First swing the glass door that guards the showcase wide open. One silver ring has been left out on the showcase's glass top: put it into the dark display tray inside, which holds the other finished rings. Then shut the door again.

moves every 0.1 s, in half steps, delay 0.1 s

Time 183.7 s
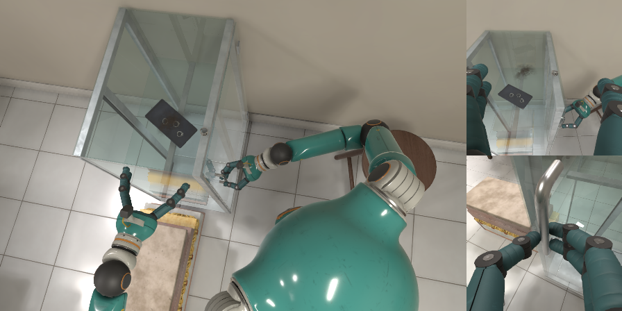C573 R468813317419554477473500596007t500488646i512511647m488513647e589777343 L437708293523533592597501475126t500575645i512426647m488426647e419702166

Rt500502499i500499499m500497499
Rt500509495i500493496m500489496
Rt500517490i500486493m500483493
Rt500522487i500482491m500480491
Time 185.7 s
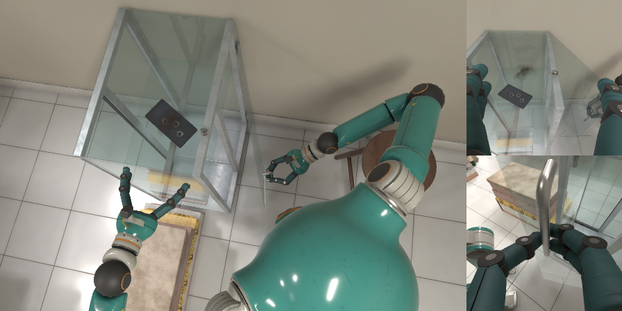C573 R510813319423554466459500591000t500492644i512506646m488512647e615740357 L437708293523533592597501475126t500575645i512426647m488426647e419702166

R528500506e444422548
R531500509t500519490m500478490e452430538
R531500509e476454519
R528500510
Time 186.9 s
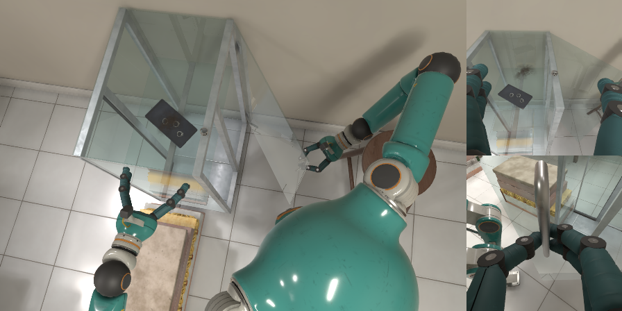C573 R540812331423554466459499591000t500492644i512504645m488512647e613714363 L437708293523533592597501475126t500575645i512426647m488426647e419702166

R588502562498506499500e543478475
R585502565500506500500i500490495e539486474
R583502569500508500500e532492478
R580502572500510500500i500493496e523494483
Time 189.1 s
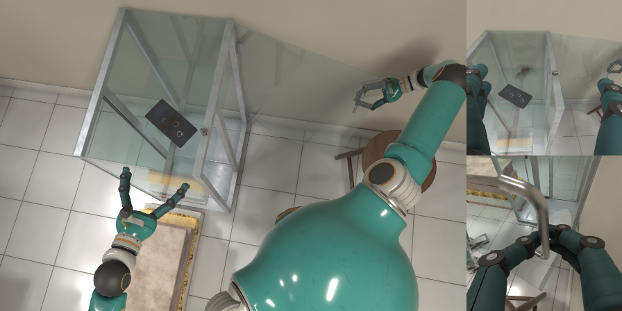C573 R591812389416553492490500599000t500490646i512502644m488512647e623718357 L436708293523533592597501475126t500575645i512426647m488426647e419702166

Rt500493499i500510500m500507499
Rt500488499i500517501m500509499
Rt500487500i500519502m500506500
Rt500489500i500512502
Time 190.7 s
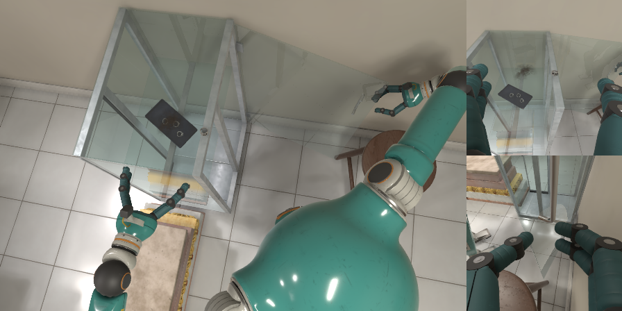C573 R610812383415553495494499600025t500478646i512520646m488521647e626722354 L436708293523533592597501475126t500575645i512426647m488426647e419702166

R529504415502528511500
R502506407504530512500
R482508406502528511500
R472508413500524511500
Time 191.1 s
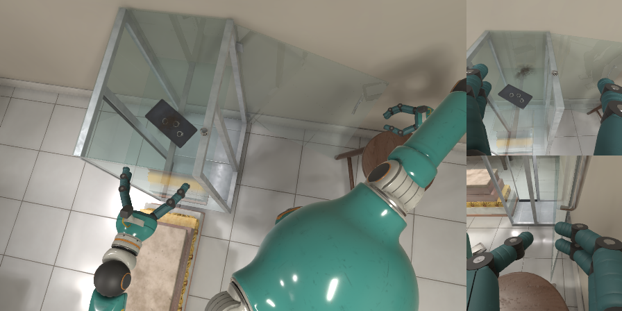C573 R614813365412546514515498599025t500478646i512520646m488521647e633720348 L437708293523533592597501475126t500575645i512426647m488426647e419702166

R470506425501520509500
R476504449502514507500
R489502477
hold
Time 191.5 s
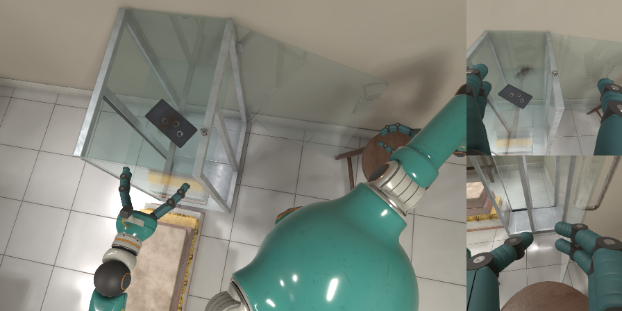C573 R609814352412540526528498596025t500478646i512520646m488521647e636721345 L437708293523533592597501475126t500575645i512426647m488426647e419702166

hold
Rt500498501i500503501m500502501
Rt500485504i500515504m500515504
Rt500466505i500530504m500532504
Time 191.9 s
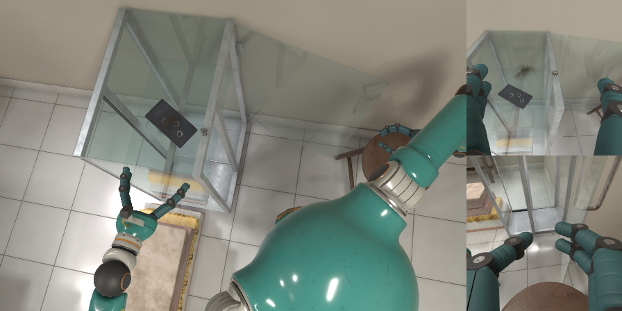C573 R609814352412540526528498596032t500475647i512524648m488524648e636721345 L437708293523533592597501475126t500575645i512426647m488426647e419702166

Rt500456501i500545501m500546500
R498500499t500462497i500537498m500537497
Ri500527495m500526495
R500500500t500487496i500513496
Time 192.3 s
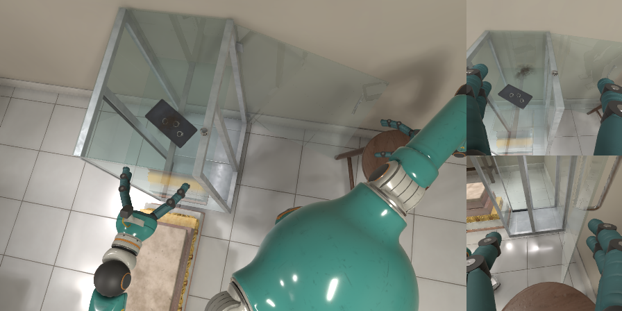C573 R609814351412540526527498596115t500433648i512565650m488565649e636721345 L437708293523533592597501475126t500575645i512426647m488426647e419702166

hold
hold
R469490484496504505500t500508500i500492500m500492500
R438478471492508510500t500512500i500488500m500488500
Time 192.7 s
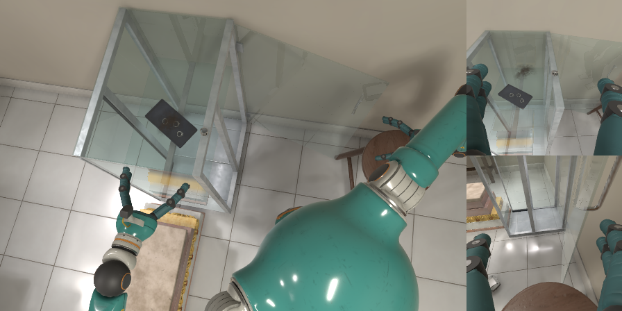C573 R608814351412540526528499596126t500425646i512573647m488573647e636721345 L437708293523533592597501475126t500575645i512426647m488426647e419702166

R415472464491510514500t500511500i500489500m500489500
R405470463491510514500t500509499i500490499m500490499
R399474467491510514500t500507499i500489499m500489499
R395478474491508514500t500506500i500489500m500489500
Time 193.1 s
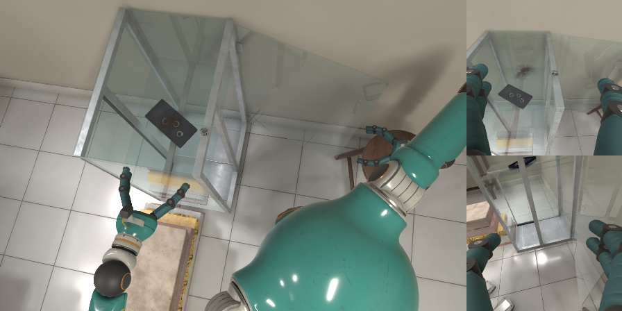C573 R589808343411533531535508593103t500439646i512559647m488559647e636717345 L437708293523533592597501475126t500575645i512426647m488426647e419702166

R392480481491504512500t500506500i500488500m500488500
R391484490492500510500t500507500i500487496m500487496
R391486500493496506500t500508500i500488493m500488493
R390484509492494504500t500508500i500487486m500487486
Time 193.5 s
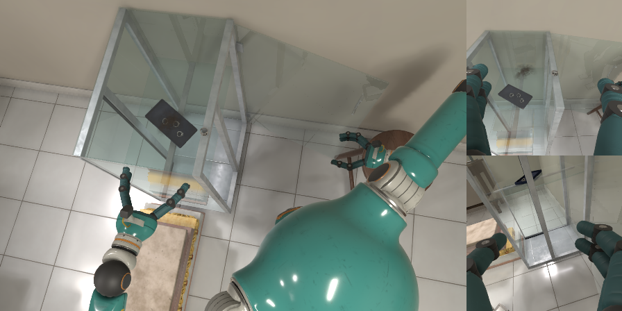C573 R565804340409527531537517591080t500446646i512543645m488543645e634719347 L437708293523533592597501475126t500575645i512426647m488426647e419702166

R392480516496490500500t500509498i500488487m500488487e475500523
R394478521497486497500t500509495i500489491m500489491e472494524
R397472526498482493500t500509491i500497496m500497496e475480523
R402464530501480492500t500510488i500497499m500497499e475474521
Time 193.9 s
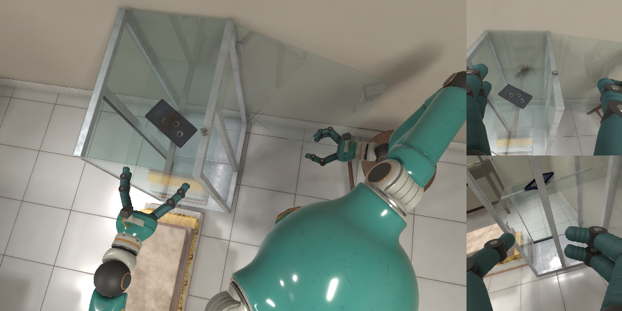C573 R542800344407529523529520594055t500457643i512529631m488529631e629720352 L436708293523533592597501475126t500575645i512426647m488426647e419702166

R405454531504478489500t500512488i500498500m500498500
R408446530505474487500t500510492i500498500m500498500
R413436528506474485500t500504500
R418430525506474483500t500501503i500494498m500494498
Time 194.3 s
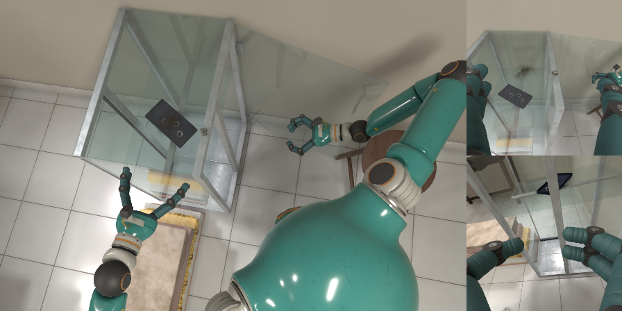C573 R518788351408538506512514598039t500470630i512527631m488527631e623711356 L436708293523533592597501475126t500575645i512426647m488426647e419702166

R423424518507474481500t500498500i500499500m500499500
R429422512507476481500t500500497
R445432505507480486500t500501497
R460448500506484489500t500503498i500502500
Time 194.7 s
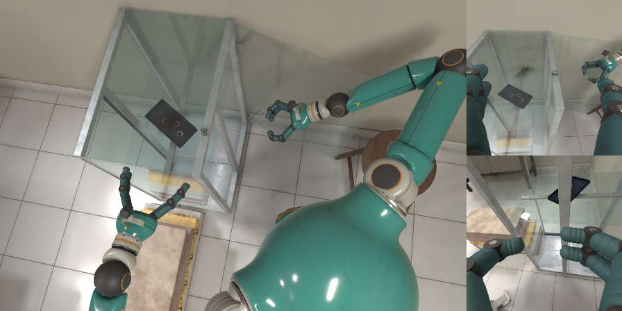C573 R504773354413548494498509600038t500470630i512525630m488525631e619705359 L437708293523533592597501475126t500575645i512426647m488426647e419702166

R466456500505488491500i500501500m500501500
R467454503505490491500t500502500
R458440499507486488500
R448424496508484484500
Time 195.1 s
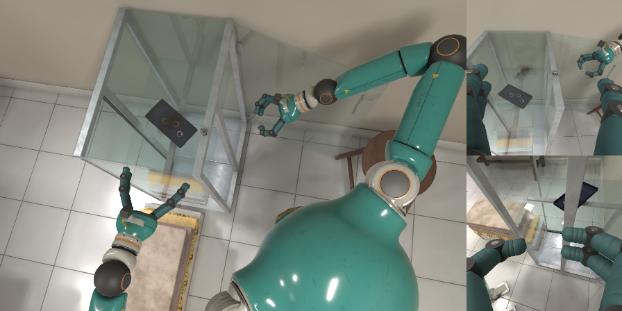C573 R497763354417555488489506599037t500472629i512526631m488526631e610694361 L437708293523533592597501475126t500575645i512426647m488426647e419702166

R441414493511484481500
R437410485511484481500
R434410478514484480500
R431416472517488478500
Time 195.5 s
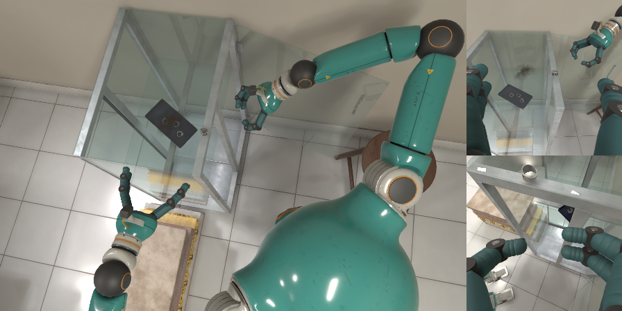C573 R484744352428567483477501597037t500473629i512526631m488526631e597679361 L437708293523533592597501475126t500575645i512426647m488426647e419702166

R427432462519494477500e403432481
R423456455524498477500e389442476
R433492456523504479500e395462478
R450528467520510486500e410484484
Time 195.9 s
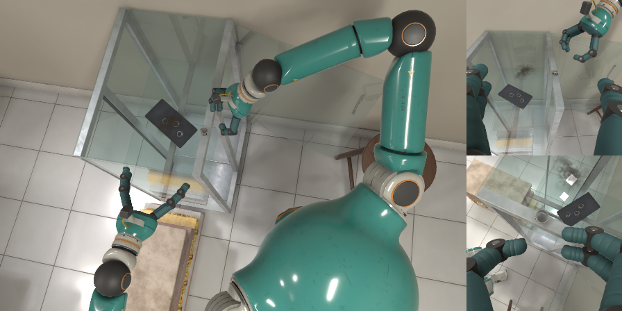C573 R467733342443582494473489596037t500473629i512526631m488526631e571664357 L436708293523533592597501475126t500575645i512426647m488426647e419702166

R473532481513508494500e443496492
R490516492505504498500e477500498
Re496500499
hold
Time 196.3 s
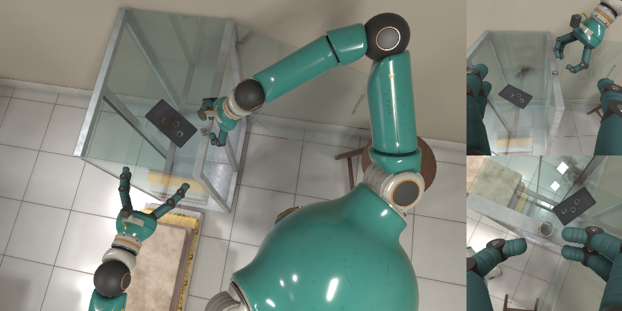C573 R463737340446584501477484596037t500473629i512526631m488526631e563663355 L437708293523533592597501475126t500575645i512426647m488426647e419702166

hold
R485510501500494500500
R472524500499488502500
R468536501499486502500
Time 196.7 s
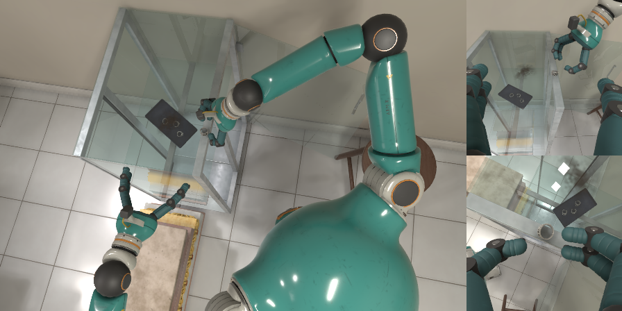C573 R460739340445584498473484595037t500473629i512526631m488526631e560666356 L437708293523533592597501475126t500575645i512426647m488426647e419702166

R470538500500488500500
R481532499500492500500
R489526500
R497514501
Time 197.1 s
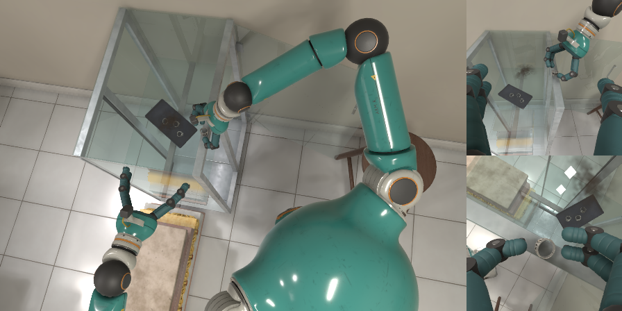C573 R455746340446584495467484593037t500473629i512526631m488526631e555671358 L436708293523533592597501475126t500575645i512426647m488426647e419702166

hold
R500500500
hold
Rt500504500i500496500m500496500
Rt500505500i500495500m500495500
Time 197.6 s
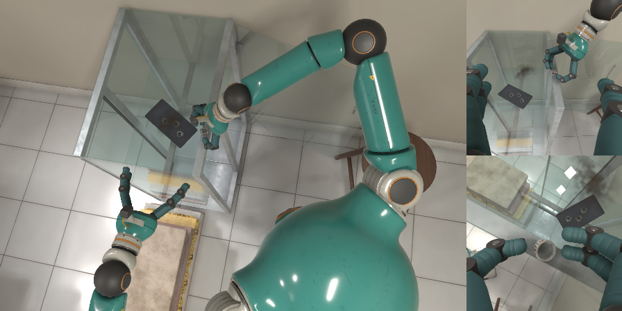C573 R455747340446584495467484593036t500473629i512526631m488526631e555671358 L436708293523533592597501475126t500575645i512426647m488426647e419702166

Ri500495500m500495500
Rt500503500i500495500m500495500
Rt500502500i500495500m500495500
Rt500502500i500495500m500495500
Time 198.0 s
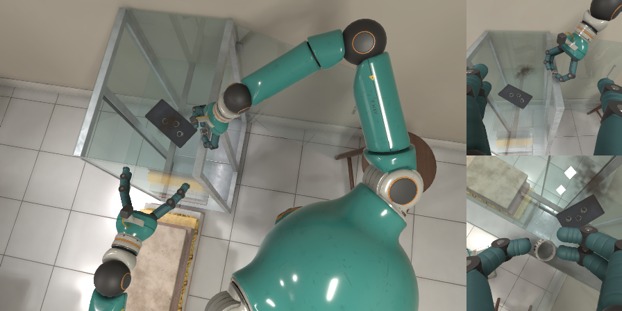C573 R455747340446584495467484593026t500477630i512521631m488521631e555671358 L436708293523533592597501475126t500575645i512426647m488426647e419702166

Rt500503500i500495500m500495500
Rt500504500i500495500m500495500
Rt500504500i500495500m500495500
Rt500499500i500495500m500500499
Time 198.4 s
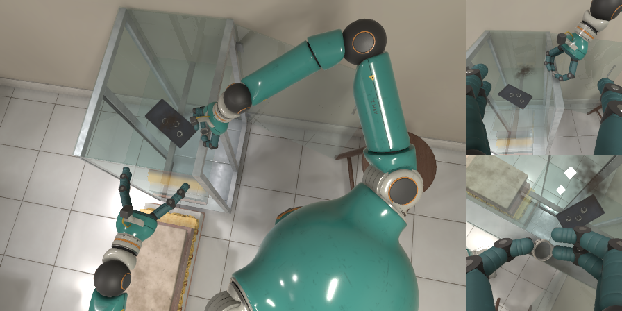C573 R455747340446584495467484593018t500480630i512514631m488516631e555671358 L437708293523533592597501475126t500575645i512426647m488426647e419702166

Ri500495500m500500499
Ri500495500
Ri500495500
Ri500495500
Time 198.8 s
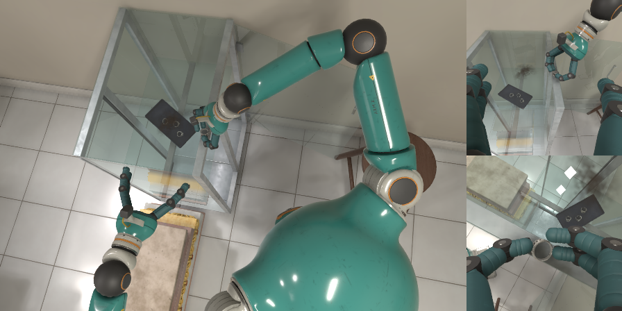C573 R455747340446584495467484593016t500479630i512509631m488516630e555671358 L436708293523533592597501475126t500575645i512426647m488426647e419702166

Rt500503499i500500499
Rt500505498i500500499m500498499
R500498500t500504499
R500494500t500503499
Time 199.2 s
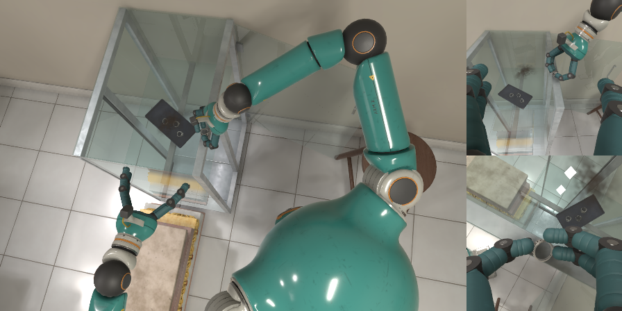C573 R455747340446584495467484593013t500481629i512507630m488516630e555671358 L436708293523533592597501475126t500575645i512426647m488426647e419702166

R500490500
R502486501i500499500m500497500
R506482500t500502500m500498500
R513476500
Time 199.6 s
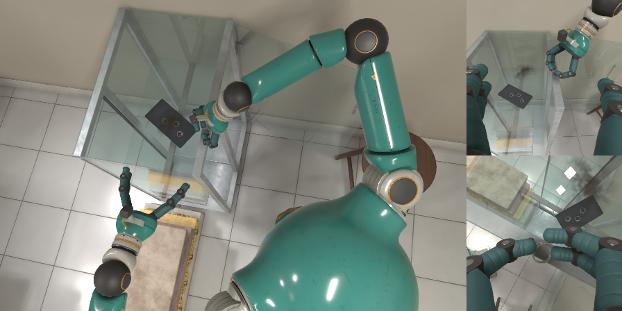C573 R456744340446584495467484593010t500483629i512507630m488514630e556670358 L436708293523533592597501475126t500575645i512426647m488426647e419702166

R516474502t500504501i500498501m500498501e522486498
R512482502t500505501i500497501m500496501e516488497
Rt500505501i500498501
Rt500505500m500495500
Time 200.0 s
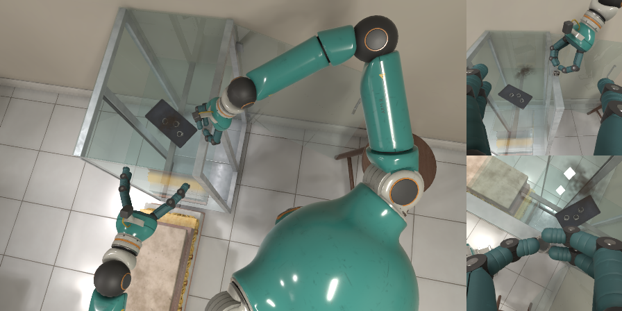C573 R458740340445584495467484593002t500488630i512505631m488511631e559668358 L437708293523533592597501475126t500575645i512426647m488426647e419702166

Rt500505500m500495500
Rt500505500m500495500
Rt500500499m500499500
Rt500500499i500499499m500500499
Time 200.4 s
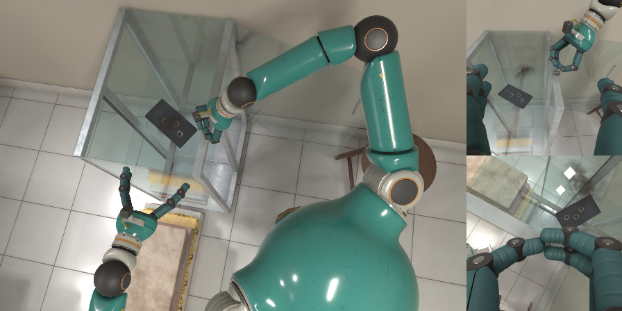C573 R458740340446584495467484593000t500493630i512504631m488506631e559668358 L437708293523533592597501475126t500575645i512426647m488426647e419702166

Rt500494500i500504500m500505500
Rt500487502i500515500m500514500
Rt500482500i500520500m500517500
Rt500485500i500517500m500516500
Ri500512500
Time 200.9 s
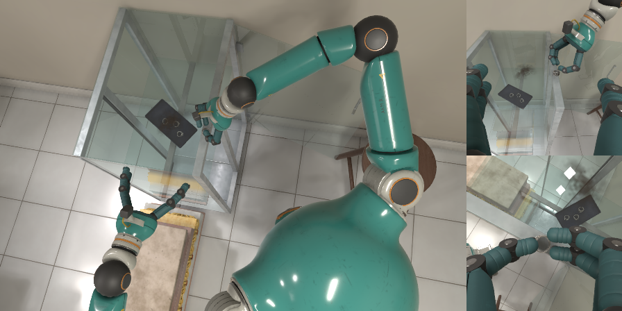C573 R458740340446584495467484593017t500482630i512515631m488516631e559668358 L437708293523533592597501475126t500575645i512426647m488426647e419702166

Ri500506500
hold
hold
hold
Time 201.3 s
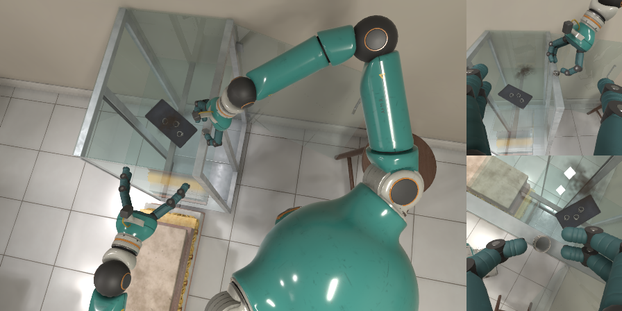C573 R458740340446584495467484593036t500473630i512526631m488526631e559668358 L436708293523533592597501475126t500575645i512426647m488426647e419702166

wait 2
R500500500500488500500t500499500i500501500m500501500
R500500500500476500500
R500502500500468500500
R499502497499466502500
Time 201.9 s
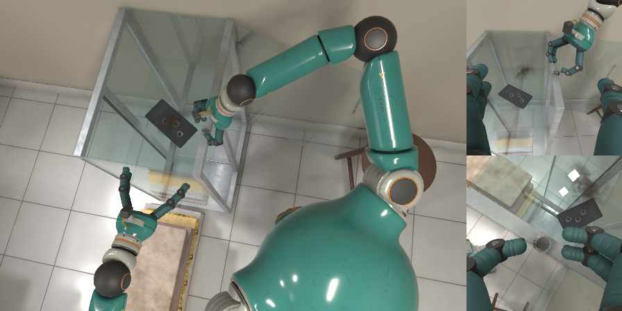C573 R458740340446584490459484590037t500472630i512527631m488527631e560671360 L436708293523533592597501475126t500575645i512426647m488426647e419702166

R499502497499464502500
R498502499500464500500
R498502499500464500500
R497502497500466500500
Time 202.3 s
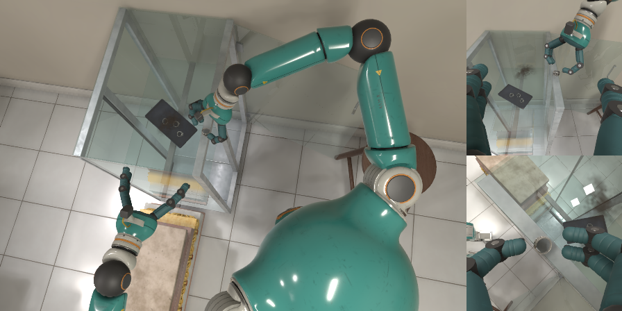C573 R458741339452584475434484574038t500472630i512527631m488527631e559682365 L437708293523533592597501475126t500575645i512426647m488426647e419702166

R499502497500466500500e483522505
R499502497500464500500
R498502499499464502500
R496504499499466502500
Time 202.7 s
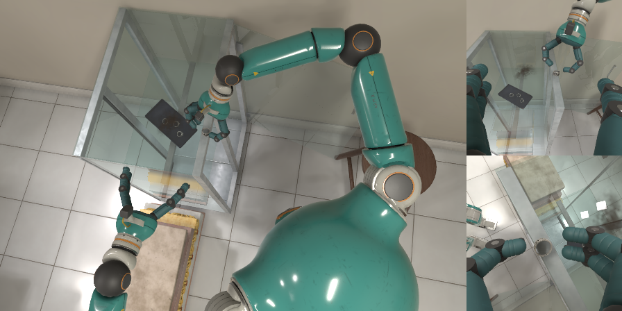C573 R458741338460584463417484554038t500472630i512527631m488527631e555687366 L437708293523533592597501475126t500575645i512426647m488426647e419702166

R499502497500472500500
R499500497500478500500
R498500499500486500500
hold
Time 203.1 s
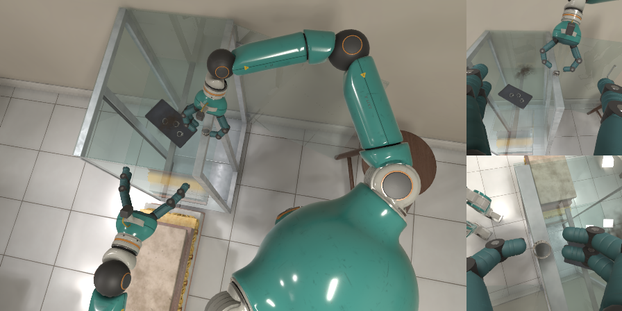C573 R458742338467584456409484538038t500472630i512527631m488527631e552690366 L436708293523533592597501475126t500575645i512426647m488426647e419702166

R500500500
hold
R500502500
R500514500
R500524500
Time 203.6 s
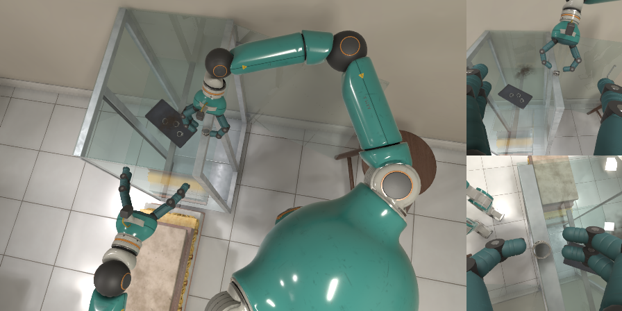C573 R458742338468584455408484536038t500472630i512527631m488527631e551691366 L437708293523533592597501475126t500575645i512426647m488426647e419702166

R500528500500502500500
R500524500
R500514500
hold
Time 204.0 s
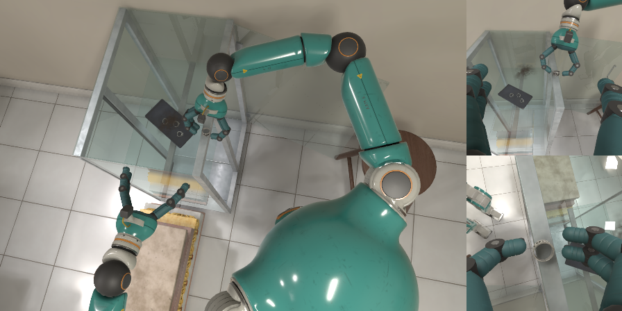C573 R458748338468584456408484537038t500472630i512527631m488527631e551694366 L437708293523533592597501475126t500575645i512426647m488426647e419702166

hold
R500506500
R500510500e497498501
hold
R502508501501500498500
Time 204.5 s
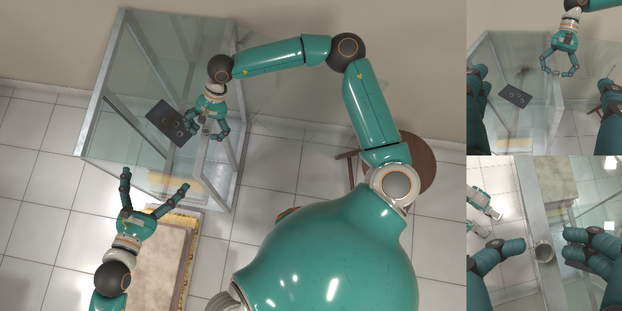C573 R458748338467584456408483536038t500472630i512527631m488527630e551693366 L437707293523533592597501475126t500575645i512426647m488426647e419701166

hold
Rm500501502
hold
R501506503
R501504503
Rm500501503
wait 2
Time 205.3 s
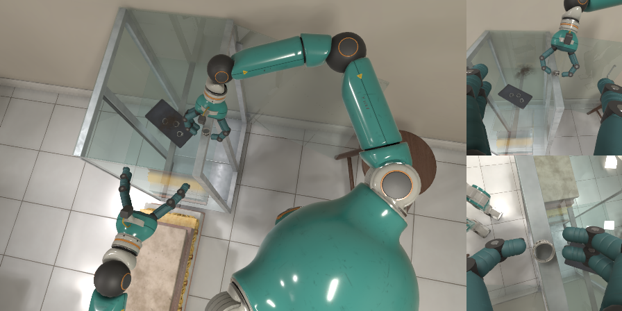C573 R458748338468584456408483536038t500471630i512527631m488527630e551693366 L437708293523533592597501475126t500575645i512426647m488426647e419701166

Rt500505500i500495500m500495501
Rm500495500
Rt500505500i500495500m500495500
Rt500503500i500495500m500495500
Rt500502500i500495500m500495500
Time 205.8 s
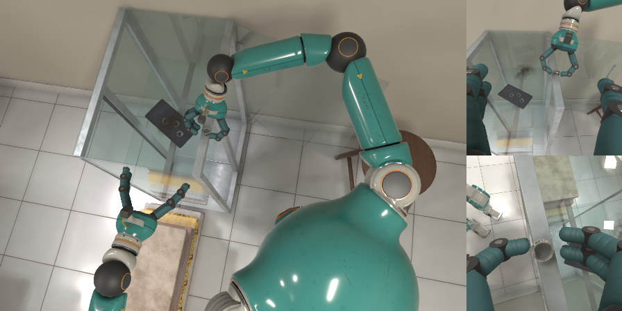C573 R458748338467584457408483536031t500476630i512523631m488524630e551693366 L436708293523533592597501475126t500575645i512426647m488426647e419701166

Rt500502500i500495500
Rt500503500i500495500m500495501
Rt500503500i500495500
Rt500503500i500495500m500496501
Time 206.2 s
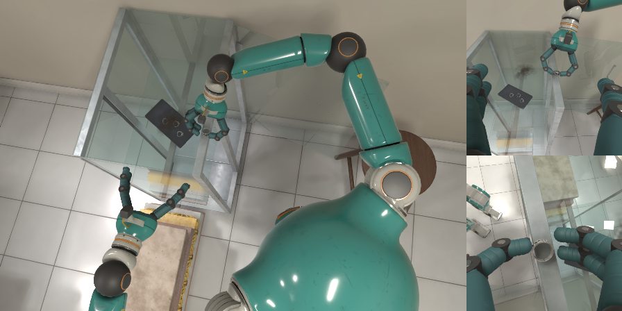C573 R458748338467584457408483536023t500479630i512517631m488521630e551693366 L437708293523533592597501475126t500575645i512426647m488426647e419701166

Rt500504500i500495500m500496501
Rt500504500i500495500m500495501
Rt500504500i500495500
Rt500499500i500495500m500501501
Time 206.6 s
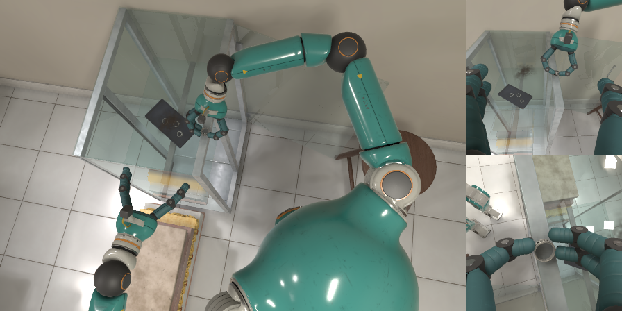C573 R458748338467584457408483536016t500482630i512512631m488519630e551693366 L437708293523533592597501475126t500575645i512426647m488426647e419701166

Rt500498499i500495500
Ri500495500
Rt500503498i500500499m500498500
Rt500505498i500500498m500496500
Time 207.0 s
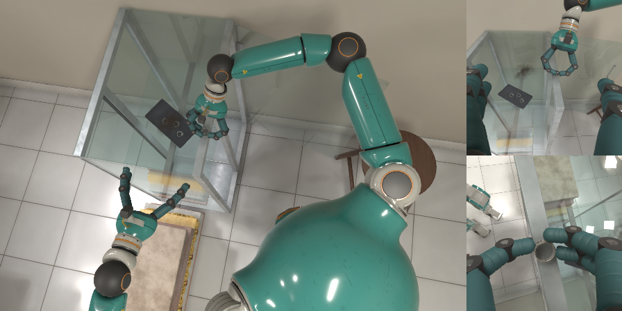C573 R458748338467584457408483536015t500481630i512507631m488519630e551693366 L437708293523533592597501475126t500575645i512426647m488426647e419701166

hold
R502504501
R502498501
R497492501
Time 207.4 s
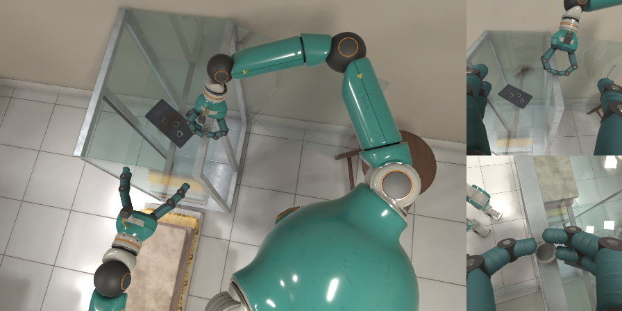C573 R458748338468584457408483536012t500484629i512506629m488519630e551693366 L437708293523533592597501475126t500575645i512426647m488426647e419701166

R491488501m500496499
R487482501t500502500i500500501
R487476501t500501500i500501501m500497499
R490478503
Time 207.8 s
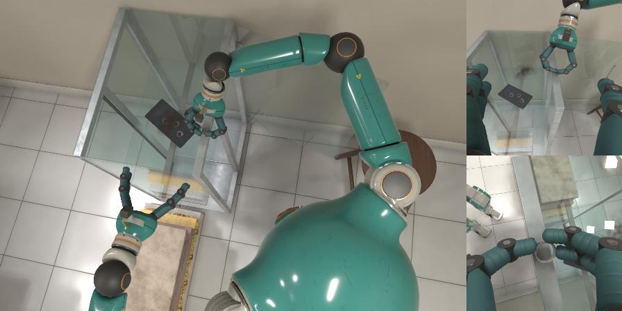C573 R456745338468584456408484537012t500483629i512507629m488519631e549692365 L436708293523533592597501475126t500575645i512426647m488426647e419701166

R496490500
hold
hold
hold
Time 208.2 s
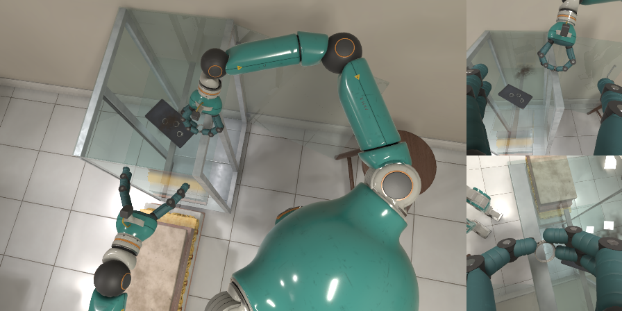C573 R455743339468584456408484536012t500483630i512507630m488519631e548691365 L437708293523533592597501475126t500575645i512426647m488426647e419701166

R522492498501502498500
R548482496499504497500
R571478488496506494500e565472509
R583482477495508490500
